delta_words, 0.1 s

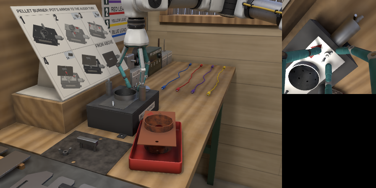R -16 285 869, 0 100 0, 99 0 -16, 37, tips 0 -26 199, 21 12 199, -22 11 199. Base. Camera 1236, 0 34 94, 100 0 0

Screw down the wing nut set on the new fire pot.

R up 5 near 1 open 4t500499500i502502501m499502501
